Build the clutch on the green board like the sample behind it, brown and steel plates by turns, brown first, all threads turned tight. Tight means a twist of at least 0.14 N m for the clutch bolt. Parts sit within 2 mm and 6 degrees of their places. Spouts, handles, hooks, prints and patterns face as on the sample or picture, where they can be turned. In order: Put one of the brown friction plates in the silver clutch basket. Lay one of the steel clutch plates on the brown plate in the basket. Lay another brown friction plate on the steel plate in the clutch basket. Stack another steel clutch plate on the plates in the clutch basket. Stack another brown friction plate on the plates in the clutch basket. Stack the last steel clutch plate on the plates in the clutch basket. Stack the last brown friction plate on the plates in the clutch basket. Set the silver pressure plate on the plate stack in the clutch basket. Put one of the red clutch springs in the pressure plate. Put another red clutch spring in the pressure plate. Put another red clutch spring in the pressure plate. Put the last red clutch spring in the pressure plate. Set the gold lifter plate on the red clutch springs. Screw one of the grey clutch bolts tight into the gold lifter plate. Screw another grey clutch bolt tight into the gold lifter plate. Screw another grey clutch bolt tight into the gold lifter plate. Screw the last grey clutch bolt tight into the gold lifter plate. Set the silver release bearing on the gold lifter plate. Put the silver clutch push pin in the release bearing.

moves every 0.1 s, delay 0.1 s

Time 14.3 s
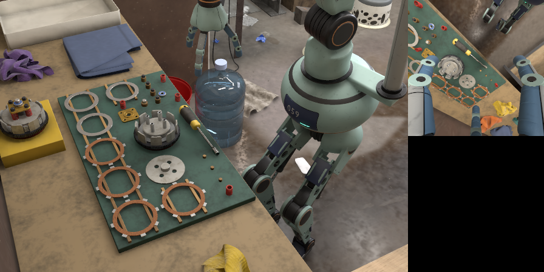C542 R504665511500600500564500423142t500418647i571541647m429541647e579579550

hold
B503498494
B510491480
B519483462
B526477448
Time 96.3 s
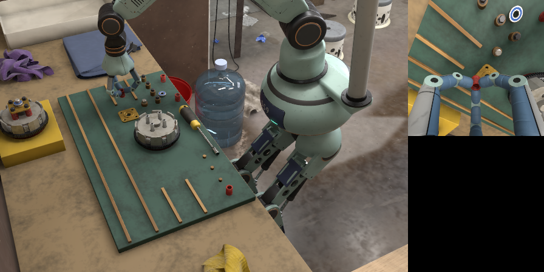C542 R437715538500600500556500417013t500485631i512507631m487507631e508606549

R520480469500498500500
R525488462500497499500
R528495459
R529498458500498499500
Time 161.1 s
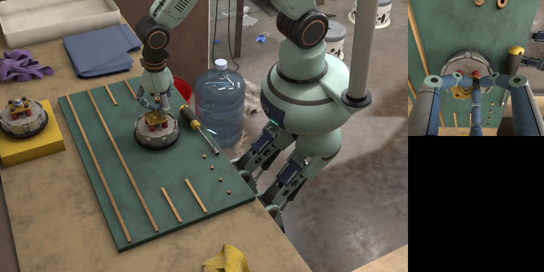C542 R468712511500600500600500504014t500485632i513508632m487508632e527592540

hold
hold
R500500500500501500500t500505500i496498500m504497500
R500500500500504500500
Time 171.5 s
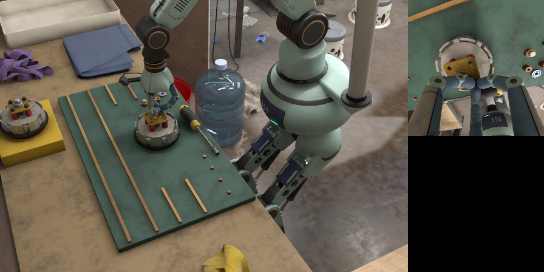C542 R468712511500600499532500595005t500490632i509505632m491504632e527592540

R500500500500460500500t500495500i504502500m496502500
R500500500500450500500m496502500
R500500500500446500500
R500500500499445500500m499501500
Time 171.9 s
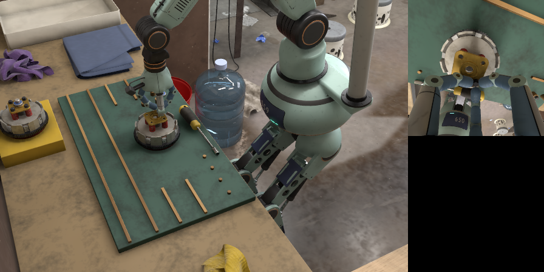C542 R468712511500600500469500595013t500485632i512507632m487507632e527592540

R500500500499444500500
R500500500500444500500
R500500500500445500500
R500500500500445500500
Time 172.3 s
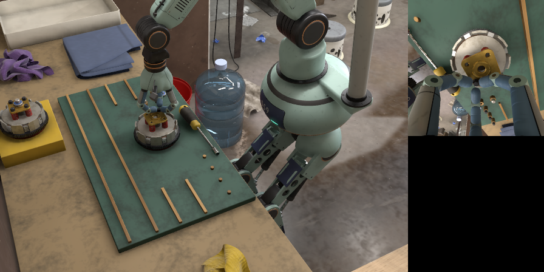C542 R468712511500600500409500541014t500485632i513507632m487507632e528592540

R500500500500445500500
R500500500500445500500
R500500500500445500500
R500500500500445500500
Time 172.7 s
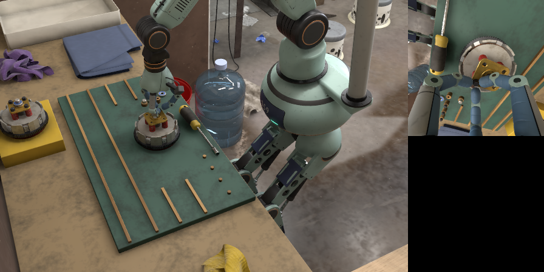C542 R468712511500600500408500461014t500485632i513507632m487507632e528592540

R500500500500445500500
R500500500500445500500
R500500500500445500500
R500500500500445500500
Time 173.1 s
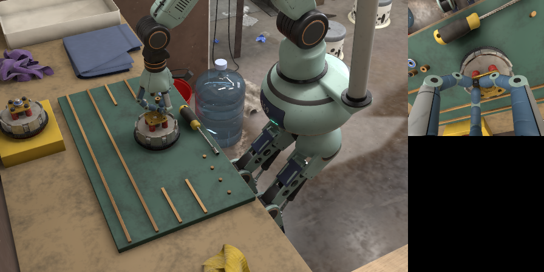C542 R468712511500600500467500406014t500485632i513507632m487507632e528592540

R500500500500445500500
R500500500500444500500
R500500500500445500500
R500500500500444500500
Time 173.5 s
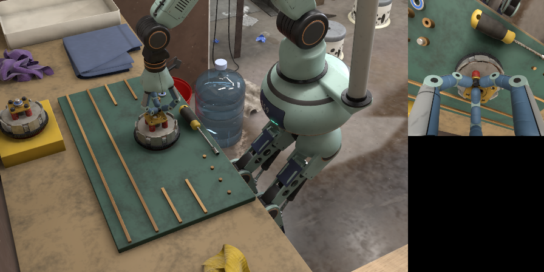C542 R468712511500600499547499412014t500485632i513507632m487507632e528592540

R500500500500445500500
R500500500500445500500
R500500500500445500500
R500500500500448500500
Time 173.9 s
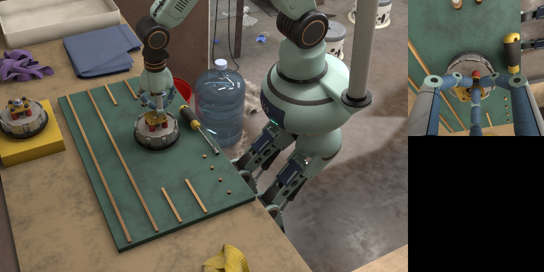C542 R468712511500600500597500475014t500485632i513507632m487507632e528592540

R500500500500467500500
hold
hold
R500500500500500500500
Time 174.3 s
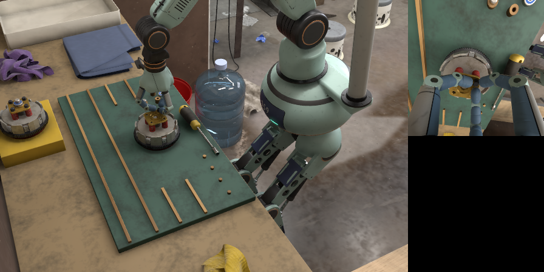C542 R468712511500600500599500514014t500485632i513508632m487507632e527592540

hold
Rt500505500i496498500m504498500
R500500500500501500500
R500500500500504500500i496498500m504498500
R500500500500515500500t500504500i496497500m504498500
R500500500500528500500t500502500i496497500m504498500
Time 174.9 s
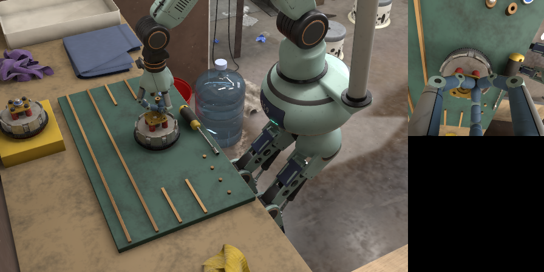C542 R468712511500600500600500509006t500489632i509506632m490505632e527592540

R500500500500541500500t500501499i498499498m502499498
R500501500500550500500t500503497i495497496m504497496
R500501500500555500500
R500501500500556500500i495497496m505497496
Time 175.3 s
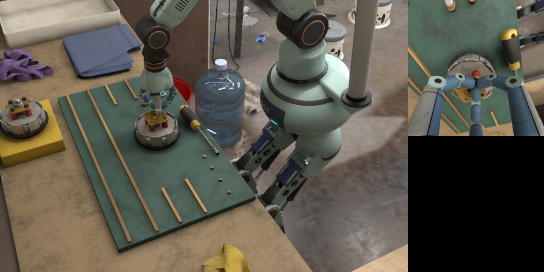C542 R468712511500600499585500447005t500489632i509505633m491505633e528592540

R500500500500555500500t500504497i494497495
R500500500500554500500i494496495m507496495
R500500500500556500500t500505497i493496495
R500500500500556499500t500505496i493495494m508496494
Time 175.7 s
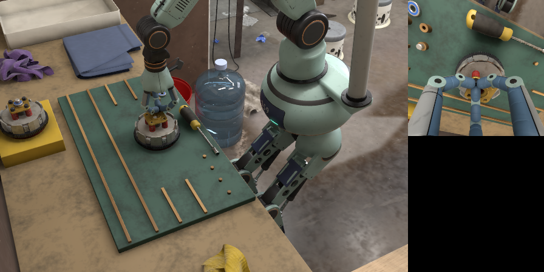C542 R468712511500600499518499402005t500490632i508505632m491505632e528592541

R500500500500555499500
R500500500501555500500t500506496i492494493m510496493
R500500500501555500500
R500500500500556500500t500507495i490494492m511495492
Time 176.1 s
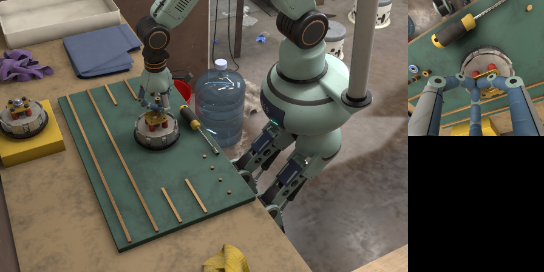C542 R468712511500600500440500420005t500490632i508505632m490505632e528592540

R500500500500555500500
R500500500500555500500
R500500500500556500500
R500500500500556500500
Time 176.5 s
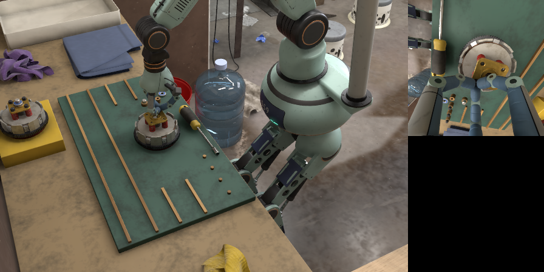C542 R468712511500600500400500491005t500490632i508506632m490505632e527592540

R500500500500555500500
R500500500500555500500
R500500500500555500500
R500500500500556500500
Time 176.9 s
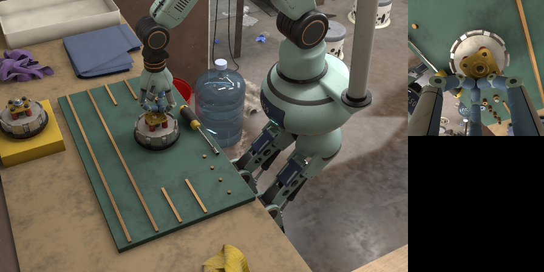C542 R468712511500600499425501566005t500490632i508506632m490505632e527593540

R500500500501556500500
R500500500501555500500
R500500500500555500500
R500500500500552500500
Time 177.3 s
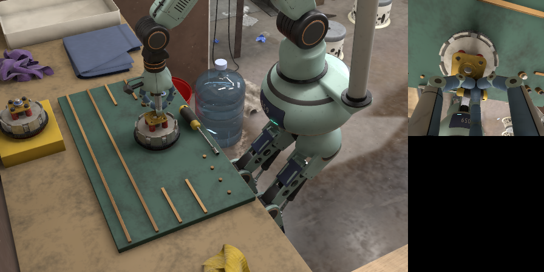C542 R468712511500600500499500600005t500490632i508506632m491505632e527593540

R500500500500532500500
hold
hold
hold
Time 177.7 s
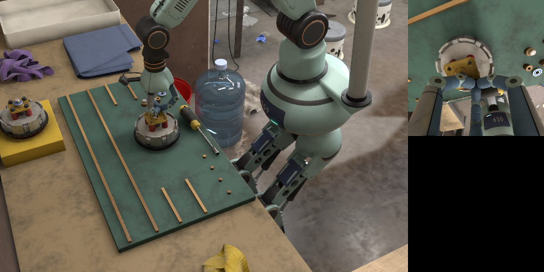C542 R468712511500600499537501593005t500490632i509505632m491505632e527592540

Rt500504497i495496496m506497496
R500499500500496500500t500499500i499500500m501500500
R500499500500485500500t500498500i502501500m498501500
R500500500500474500500t500495500i504502500m496502500
R500500500500466500500i505503500m495503500
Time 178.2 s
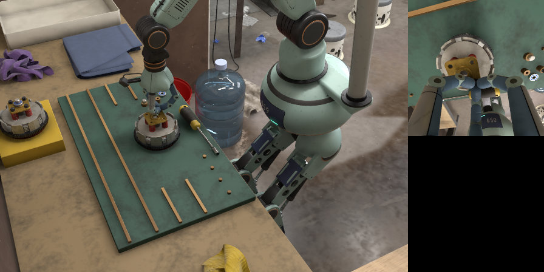C542 R468712511500600499522501597006t500488632i509506632m490505632e528592540

R500500500500462500500
R500500500500461500500i502501500
R500500499500460500500t500499500
R500500499500461500500
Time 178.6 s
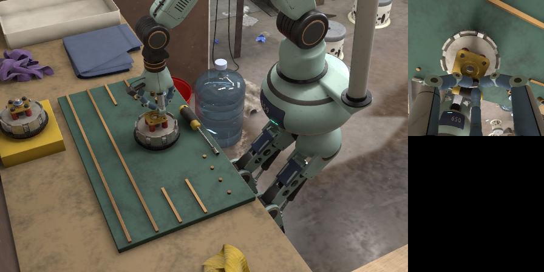C542 R468712511500600500467500594015t500485632i514508632m486508633e527592540

R500500500500463500500
R500500500499477500500
hold
hold
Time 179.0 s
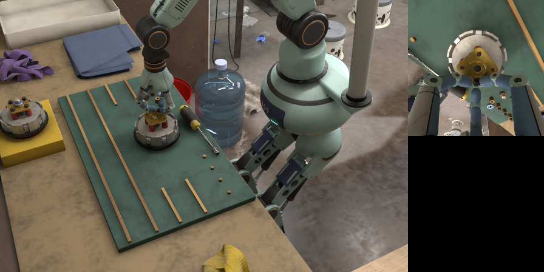C542 R468712510500600499430501572016t500484632i514508632m486508633e528592540

hold
Rt500505500i496498500m504498500
hold
Ri496498500m504497500
Rt500504500i496497500m504497500
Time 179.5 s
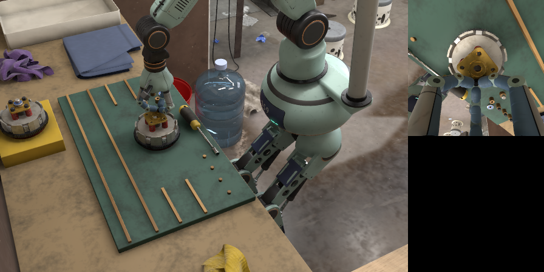C542 R468712511500600499431501572009t500488632i511506633m489507633e528592540

Rt500504500i496497500m504497500
Rt500504501i496497500m502499500
Rt500503498i495498496m505497496
Rt500510492i486492487m515492487
Rt500516485i478488477m522487477
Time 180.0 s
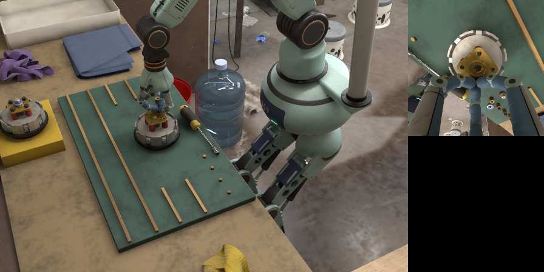C542 R468711511500600499431501572004t500491634i509505634m490505634e528592540

Rt500515487i480489480m520489480
Rm521488480
Rt500516485i478487477m523487477
Rt500518483i476486474m525486474
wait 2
R500500500500508500500
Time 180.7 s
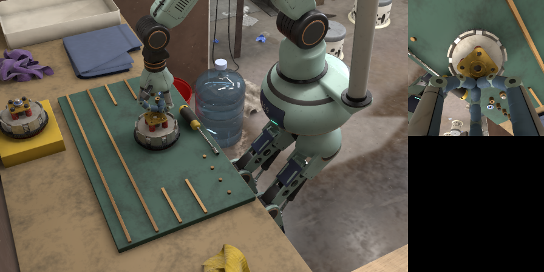C542 R468712511500600499431501572004t500491633i509505633m490505633e528592540

R500500500500515500500
R500500500500518500500
R500500500500519500500
R500500500501519500500
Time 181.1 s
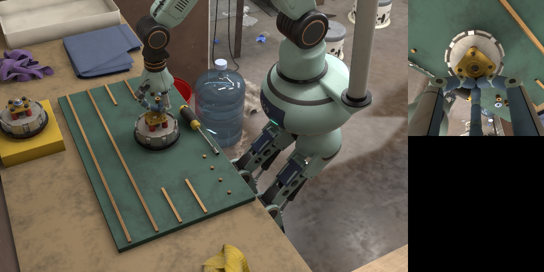C542 R468712511500600499447501585004t500491633i509505633m490505633e528592540

R500500500501519500500
R500500500500518500500
R500500501500517500500
R500500500500516500500
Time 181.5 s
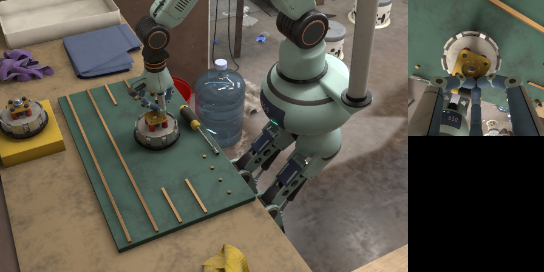C542 R468712511500600500472500596004t500491633i509505633m491505633e528592540

R500500500500515500500
R500500500500513500500
R500501500500512500500
R500501500500511500500
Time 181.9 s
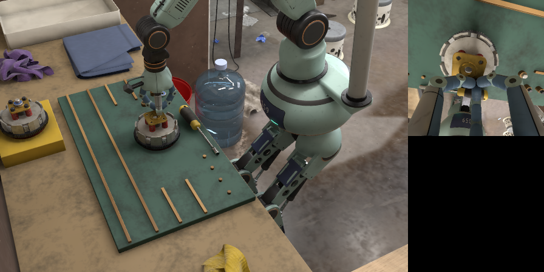C542 R468712511500600500492500600005t500490633i510504634m492506634e528592540

R500501500500511500500
R500501500500510500500i473488473m523484474
R500501500500509500500
R500501500500509500500
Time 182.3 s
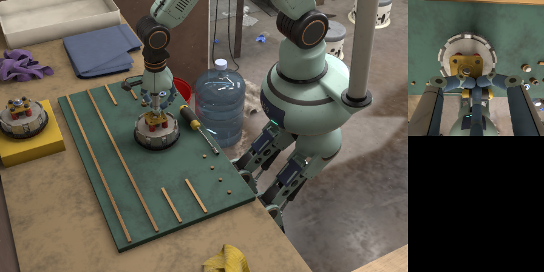C542 R468711511500600500507500600005t500490633i511504634m492507634e528592540

R500501500500507500500
R500501500500505500500
hold
Ri472490473m522482474
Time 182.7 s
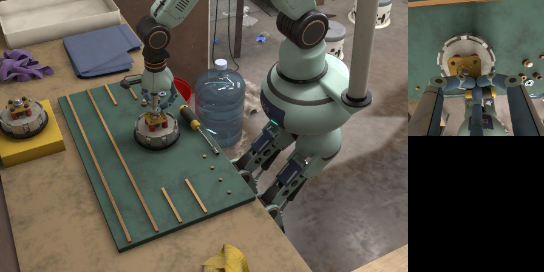C542 R468711511500600500516500599006t500490633i511503634m492507634e528592540

hold
Rt500515487i478491481m518486482
Rt500505496i491497495m507494495
Rt500499500i501500500m499500500
Rt500497500i503502500m497502500
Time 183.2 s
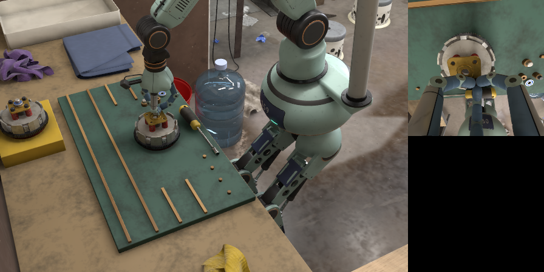C542 R468711511500600500516500599006t500490633i511503634m492507634e528592540

R500501500t500495500i505503500m495503500
Rt500493500i505505500m493503500
Ri502504499m495501499
Rt500498499
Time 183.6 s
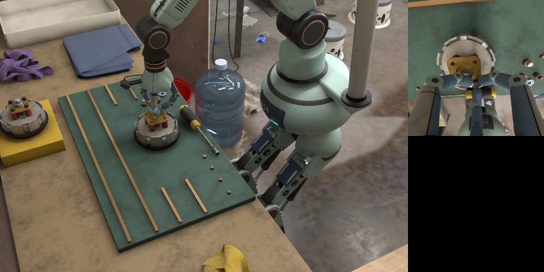C542 R468712511500600500516500599017t500484633i515507634m487510634e528592540

Rm499499499
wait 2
R500494500500499500500
R499489502500496500500
R498490510500484500500
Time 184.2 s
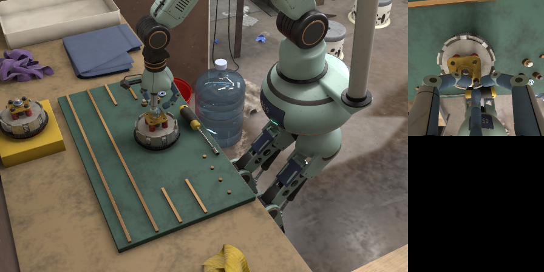C542 R468711511500600500515500599019t500483632i515508633m485509632e528592541

R496494518500471500500
R495497523500464500500
R495499525500460500500
R495500525500459500500
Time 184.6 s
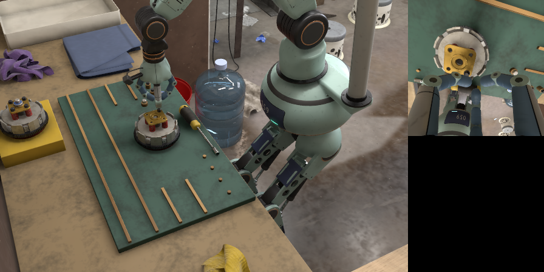C542 R466708517500600500478500598019t500483632i515508633m485509632e530590544

R495500525500459500500
R495500525500459500500
R495500525500458500500
R494500525501458500500
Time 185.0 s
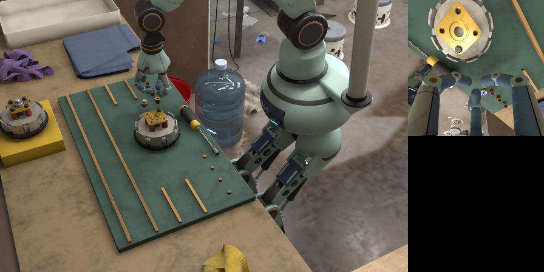C542 R464708528500600499426501567019t500483632i515508633m485509632e529590547

R494500525501459500500
R495500525500459500500
R495500525500459500500
R495500525500459501500
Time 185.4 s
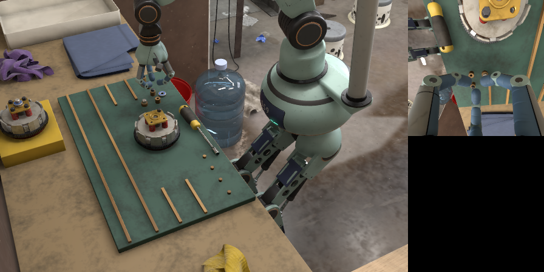C542 R462708539500600499401500512019t500483632i515508633m485509632e528589551

R495500524500459501500
R495501524501459500500
R495505524501460500500
R495516521500465500500
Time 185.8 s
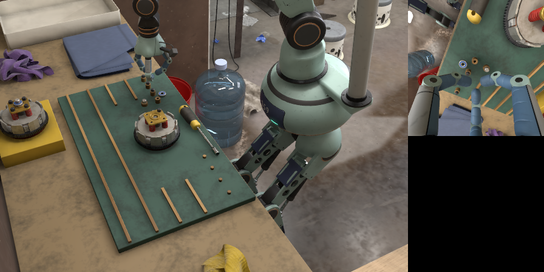C542 R459708550500600499412499452019t500483632i515508633m485509632e527590554

R496526517500471500500
R498528510501482501500
R500524504501493501500
R500515501500498500500
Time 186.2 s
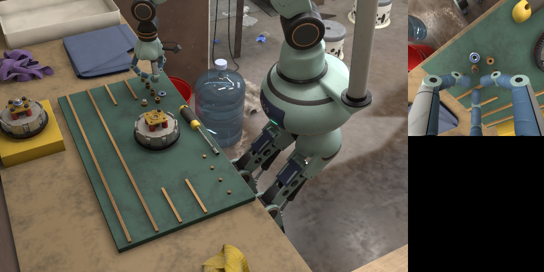C542 R458717558499600499440499420019t500483632i515508633m485509632e521594556

R499506500
hold
R500500500
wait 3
R501506500
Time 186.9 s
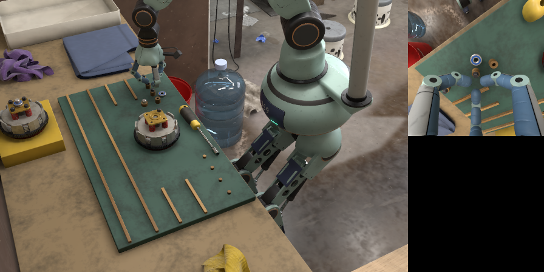C542 R458721558499600499441499419019t500483632i515508633m485509632e519595556

R501512500
R500516500
R499517500
R500512500
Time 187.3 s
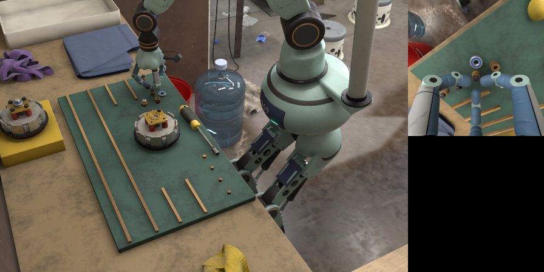C542 R458726558499600499441499419019t500483632i515508633m485509632e516597556

R500505500
hold
R500501500
hold
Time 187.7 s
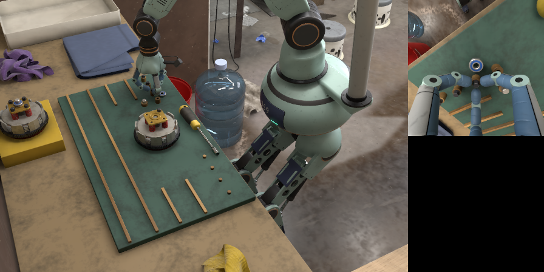C542 R458729558499600499441499419019t500483632i515508633m485509632e514599556

hold
hold
Rt500505500i495498500m504497500
hold
Rm504498500
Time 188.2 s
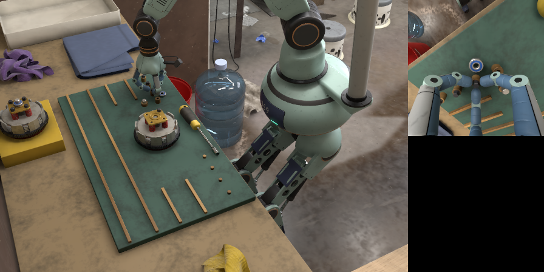C542 R458729558499600499441499419014t500485632i513508633m486508633e514599556

Rt500504500i495497500m504498500
Rt500504500i496497500m504498500
Rt500499500i500499500m501500500
Rt500501498i497498497m503498497
